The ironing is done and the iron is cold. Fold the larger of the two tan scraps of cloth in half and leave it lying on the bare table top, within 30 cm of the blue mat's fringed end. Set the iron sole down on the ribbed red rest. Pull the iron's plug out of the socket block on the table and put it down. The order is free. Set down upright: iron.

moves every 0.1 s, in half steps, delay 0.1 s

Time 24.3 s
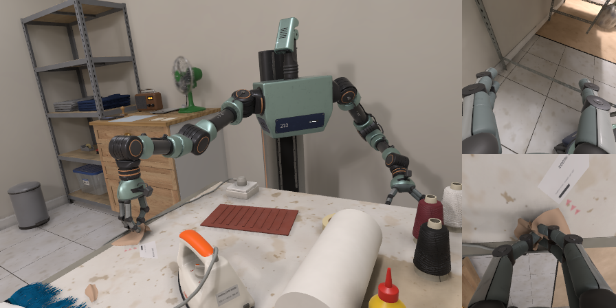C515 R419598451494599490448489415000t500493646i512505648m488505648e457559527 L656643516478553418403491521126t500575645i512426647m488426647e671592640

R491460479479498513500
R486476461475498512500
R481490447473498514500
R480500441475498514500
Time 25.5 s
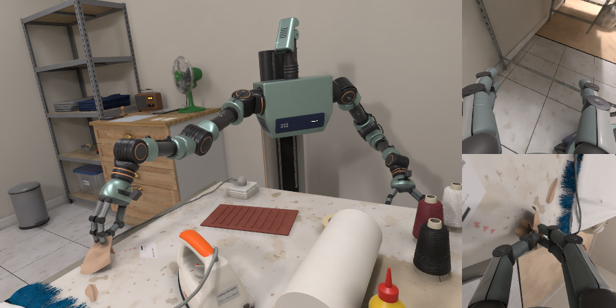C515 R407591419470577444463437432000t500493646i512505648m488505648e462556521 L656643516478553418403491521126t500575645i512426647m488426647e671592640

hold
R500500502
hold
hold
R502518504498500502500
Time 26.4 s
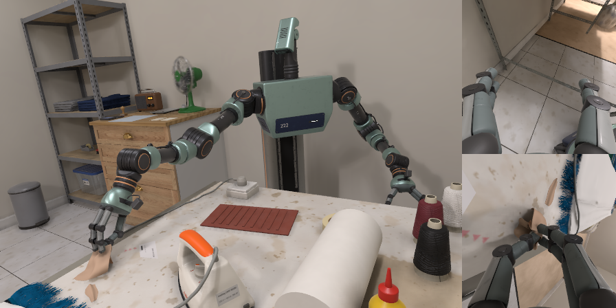C515 R408597419468575441465433434000t500493646i512505648m488505648e460564526 L656643516478553418403491521126t500575645i512426647m488426647e671592640

R516524531
R518518533
R518512533
R516508531
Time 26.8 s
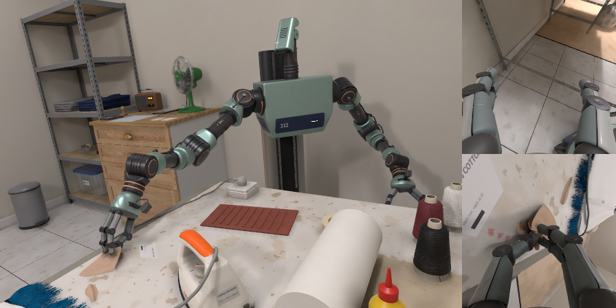C515 R411602426468574441465433434000t500493646i512505648m488505648e455571536 L656643516478553418403491521126t500575645i512426647m488426647e671592640

R514506527
R509502517
R504500506
hold
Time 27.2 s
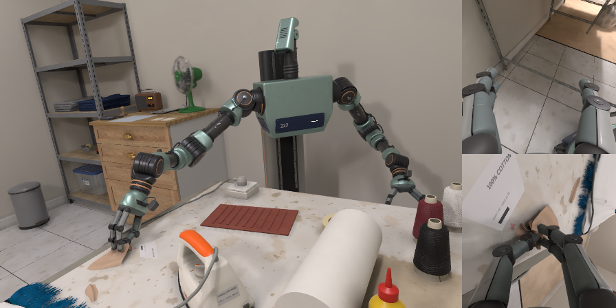C515 R413603430468574441465433434000t500493646i512505648m488505648e452572541 L656643516478553418403491521126t500575645i512426647m488426647e671592640

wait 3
Rt500506497i500495497m500495497
Rt500500498i500502498m500502498
Rt500492499i500509499m500509499
Rt500490500i500511500m500511500
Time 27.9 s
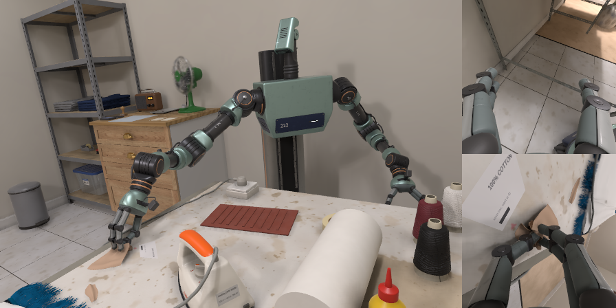C515 R414603430469575441465433434000t500491645i512508646m488508646e452572541 L656643516478553418403491521126t500575645i512426647m488426647e671592640

Rt500490500m500510500
Rt500495500i500505500m500505500
hold
hold
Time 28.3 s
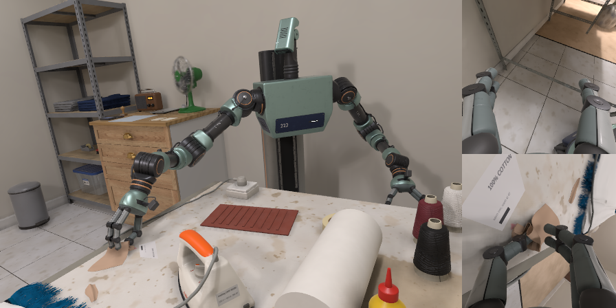C515 R414603430469575441465433434016t500483645i512516647m488517647e452572541 L656643516478553418403491521126t500575645i512426647m488426647e671592640

R503498508t500498501
R509490521
R512482525502500500500t500498501
R511478521506500496500
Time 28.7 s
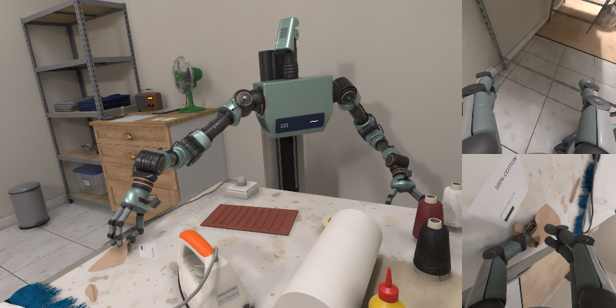C515 R415601433468575442465434434018t500482646i512516647m488517647e449571544 L656643516478553418403492521126t500575645i512426647m488426647e671592640

R502480506512500493500t500501500
R487484485519502489500
R486496473521500487500
R490512473521500487500
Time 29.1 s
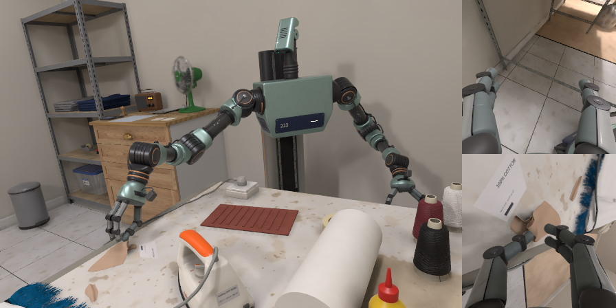C515 R413598431474583451460445427017t500483646i512516647m488517647e455567533 L656643516478553418403491521126t500575645i512426647m488426647e671592640

R493524482519500491500
R499530490514500495500
R500526496510500497500
R500514500504500498500
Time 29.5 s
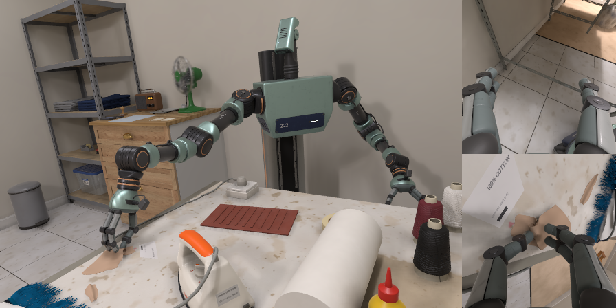C515 R413603428479590461457456421015t500484645i512516647m488517647e463557521 L656643516478553418403491521126t500575645i512426647m488426647e671592640

R500502504500500500500t500498501
R501486508496500502500t500497501
R503464512494500504500t500496501
R507444518492500505500t500498500
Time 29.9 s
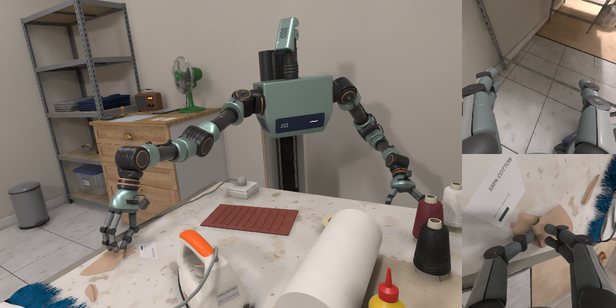C515 R413600430478589460458454422017t500482646i512516647m488517647e461560524 L656643516478553418403491521126t500575645i512426647m488426647e671592640

R511442521492500505500t500500499
R511452517492500503500t500501500
R507468510
R504486506498500500500
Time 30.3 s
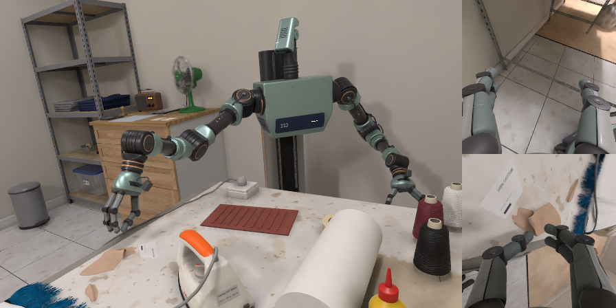C515 R415590433476586455459449424017t500482646i512516647m488517647e456563530 L656643516478553418403492521126t500575645i512426647m488426647e671592640

hold
hold
hold
hold
R500504500498506498500t500494500i500506500m500506500
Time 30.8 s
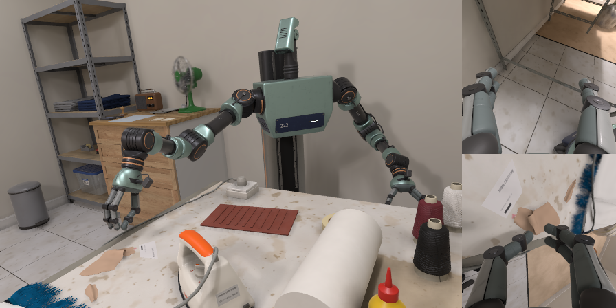C515 R415589433476586455459449424017t500483646i512516647m488517647e455563531 L656643516478553418403491521126t500575645i512426647m488426647e671592640

R498510498498512494500t500485500i500515500m500514500
R496514496497520490500t500485500i500515500m500515500
R496518496495526488500i500511500
R496520496495530486500
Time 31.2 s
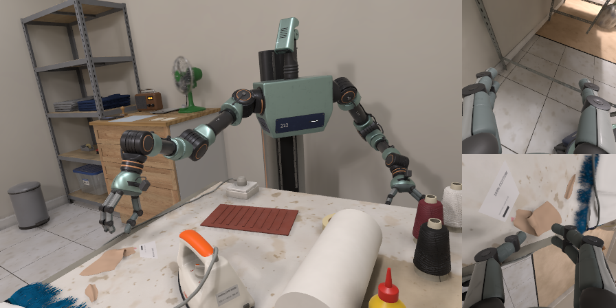C515 R414592432475586456446450432046t500468646i512531647m488531647e457563529 L656643516478553418403491521126t500575645i512426647m488426647e671592640

R496520496495530486500
R496520494495530486500
R494520496495530486500
R496518496495528486500
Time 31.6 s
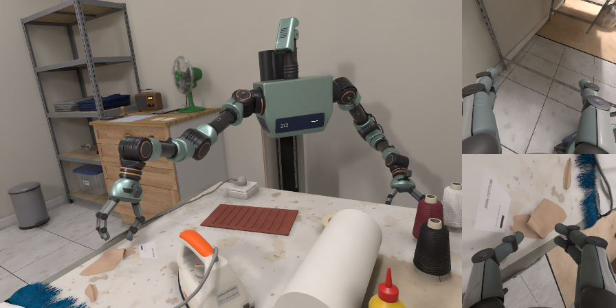C515 R413596430476588459427456448049t500466646i512533647m488533647e460561525 L656643516478553418403491521126t500575645i512426647m488426647e671592640

R496518496495526488500
R498512496497520490500
R498510500498514494500
R500504500
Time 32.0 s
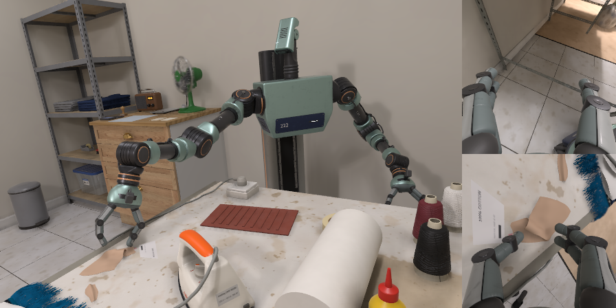C515 R412599429476589460416461462050t500466646i512533647m488533647e462559523 L656643516478553418403491521126t500575645i512426647m488426647e671592640

R502502502500502498500
hold
hold
hold
Rt500520500
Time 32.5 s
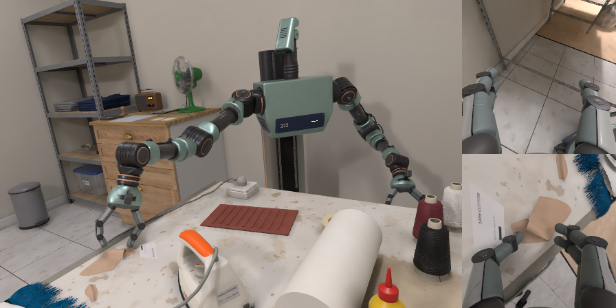C515 R412600429477589461416462463050t500466646i512533647m488533647e462559522 L656643516478553418403491521126t500575645i512426647m488426647e671592640

Rt500531493
Rt500536486
Rt500533481
Rt500522486
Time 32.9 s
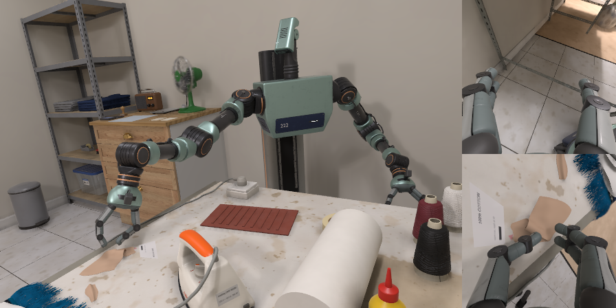C515 R412600429477589461416462463011t500505634i512533647m488533647e462559522 L656643516478553418403491521126t500575645i512426647m488426647e671592640

hold
Rt500504497
hold
hold
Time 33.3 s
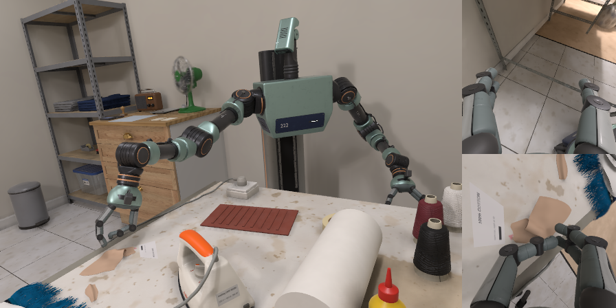C515 R412600429477589461416462463000t500517626i512533647m488533647e462559522 L656643516478553418403491521126t500575645i512426647m488426647e671592640

Rt500501497
Rt500501495
Rt500501495
R502500502
R512502505506500500500t500500498
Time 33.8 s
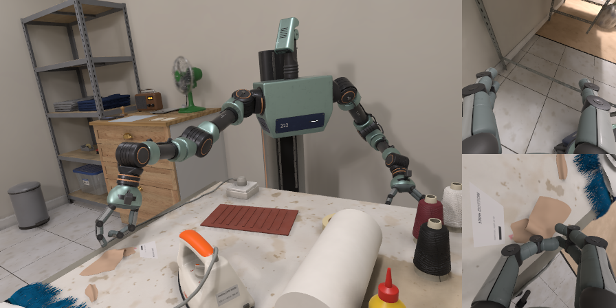C515 R412599429477589461416462463000t500518621i512533647m488533647e462559523 L656643516478553418403491521126t500575645i512426647m488426647e671592640

R523504510514498501500
R539508517524496500500
R547510521530496500500
R547510519528496500500t500500501
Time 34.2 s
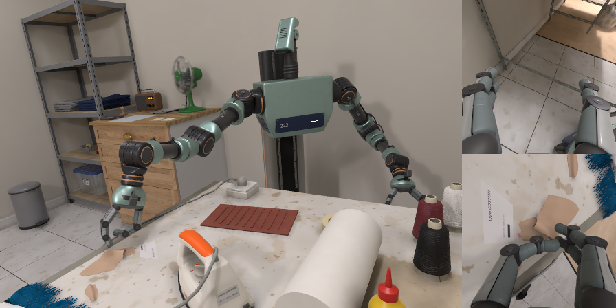C515 R418601432478593472416467456000t500518619i512533647m488533647e466557519 L656643516478553418403492521126t500575645i512426647m488426647e671592640

R537510514522498499500
R525516512516498499500t500500502
R513524509510498501500t500500502
R506528506504500500500t500500501
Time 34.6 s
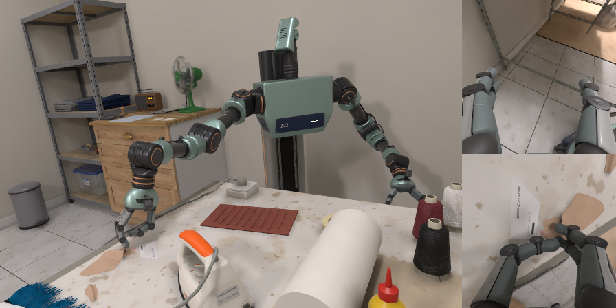C515 R425604435478596486417474450000t500518621i512533647m488533647e471555515 L656643516478553418403491521126t500575645i512426647m488426647e671592640

R502526502t500500498
R500516502t500500497
R502510504
R499510508502494498500
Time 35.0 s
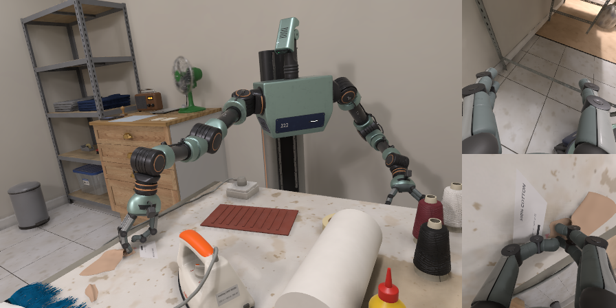C515 R425607435477596486417473450000t500518619i512534647m488533646e471556515 L656643516478553418403491521126t500575645i512426647m488426647e671592640

R497508514502486496500
R492508524502478496500
R490508529504470494500t500500501
R490508533504468494500
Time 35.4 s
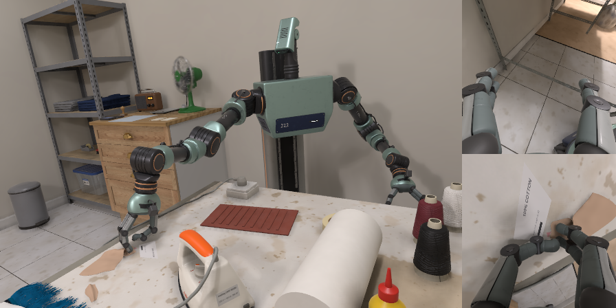C515 R425607437480597484424475440000t500518619i512535647m488534646e467561520 L656643516478553418403491521126t500575645i512426647m488426647e671592640

R490508535504466494500t500500501
R489508539506466494500t500500501
R489508543508466495500t500500502
R489506545508466495500
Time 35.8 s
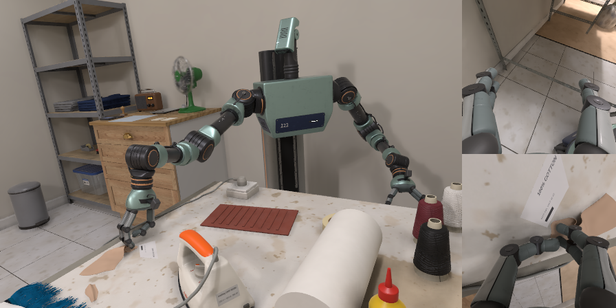C515 R423607444486598483440478423000t500518620i512535647m488535647e459565527 L656643516478553418403491521126t500575645i512426647m488426647e671592640

R491506548509466493500
R491506552509466493500t500500498
R493506552510468495500t500500497
R497506554512472495500
